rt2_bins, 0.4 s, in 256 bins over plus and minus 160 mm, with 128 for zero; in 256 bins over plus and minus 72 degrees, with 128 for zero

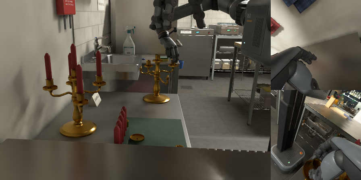R 406 -372 1029, -19 -4 -98, -29 96 2, 21, tips 17 30 123, 25 66 124, 6 67 124, -14 43 56. L 460 490 1261, 0 0 -100, -82 -58 0, 96, tips 17 13 122, 29 -106 123, 6 -107 125, -18 -107 121. Base. Camera 510 1035 1280, 8 -95 -30, -100 -8 1

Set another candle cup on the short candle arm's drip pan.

0 127 129 128 128 128 51 240 128 128 128 128 128 128 128 128 128 128 128 128 128 128 128 128 128 128 0 128 128 128 128 128 128 128 128 128 128 128 128 128 128 128
